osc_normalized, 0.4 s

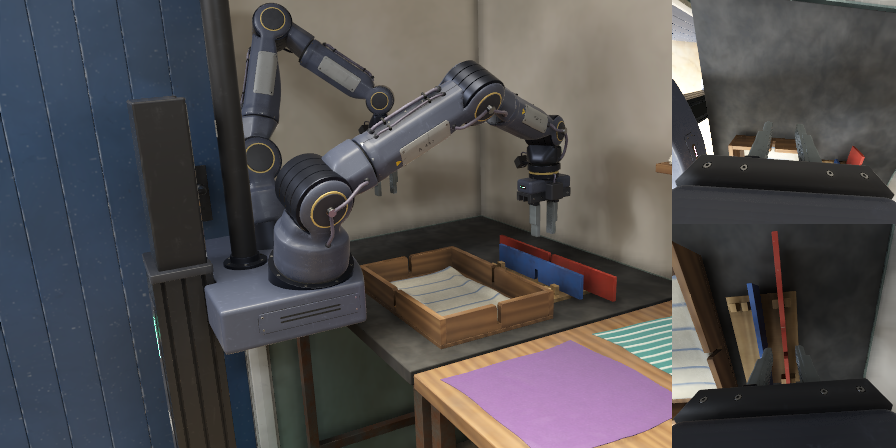R 635 -102 112, 0 0 -100, 100 1 0, 32. L 388 190 192, 0 0 -100, 100 1 0, 32. Base. Camera -278 -1183 523, 35 90 -26, 92 -38 -8

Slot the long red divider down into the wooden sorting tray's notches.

[0.001, 0.006, -0.310, 0.000, 0.000, 0.000, 0.42, 0.000, 0.000, 0.000, 0.000, 0.000, 0.000, 0.42, 0.000, 0.000, 0.000]
